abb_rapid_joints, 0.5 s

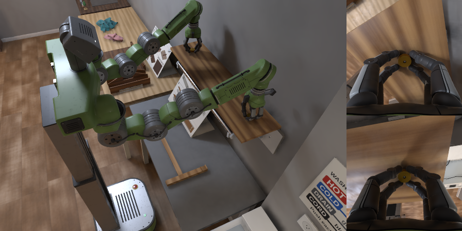R joints 10 82 28 9 66 -154 153, 687 -299 1333, 4 -1 -100, -11 -99 0, 6, tips 20 -11 146, 18 11 147, -18 10 145, -18 -10 146. L joints 10 81 25 13 70 -160 -146, 687 300 1332, 4 0 -100, 89 -46 3, 21, tips 18 18 147, 18 -18 146, -18 -18 146, -18 18 146. Torso joints 824. Base. Camera 67 -849 2144, 27 62 -74, 92 -39 0
T_ROB_R: MoveAbsJ [9.6,81.7,27.6,8.5,65.7,-154.4,152.6], vmax, fine, tool0;
T_ROB_R: g_MoveTo 6.4;
T_ROB_R: Set_thumb [19.6,-10.9,145.6];
T_ROB_R: Set_index [18.4,11.5,146.6];
T_ROB_R: Set_middle [-18.4,10.4,145.1];
T_ROB_R: Set_ring [-18.4,-10.3,146.0];
T_ROB_L: MoveAbsJ [9.6,81.5,25.1,12.9,70.4,-159.7,-146.4], vmax, fine, tool0;
T_ROB_L: g_MoveTo 20.5;
T_ROB_L: Set_thumb [18.3,18.3,146.7];
T_ROB_L: Set_index [18.4,-18.2,146.4];
T_ROB_L: Set_middle [-18.4,-18.5,146.4];
T_ROB_L: Set_ring [-18.4,18.1,146.4];
Set_torso [824.3];
Set_base [0.0,0.0,0.0];

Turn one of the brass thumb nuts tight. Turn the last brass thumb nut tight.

T_ROB_R: MoveAbsJ [9.6,80.9,24.4,15.1,73.3,-162.9,95.8], vmax, fine, tool0;
T_ROB_R: g_MoveTo 18.4;
T_ROB_R: Set_thumb [18.6,-17.2,146.9];
T_ROB_R: Set_index [18.4,16.9,146.8];
T_ROB_R: Set_middle [-18.4,17.6,146.9];
T_ROB_R: Set_ring [-18.4,-17.0,146.1];
T_ROB_L: MoveAbsJ [9.7,81.9,28.4,6.8,64.2,-152.7,-88.4], vmax, fine, tool0;
T_ROB_L: g_MoveTo 18.9;
T_ROB_L: Set_thumb [17.9,17.8,146.6];
T_ROB_L: Set_index [18.4,-17.4,146.6];
T_ROB_L: Set_middle [-18.4,-17.3,146.6];
T_ROB_L: Set_ring [-18.4,17.9,146.2];
Set_base [0.1,0.0,0.0];
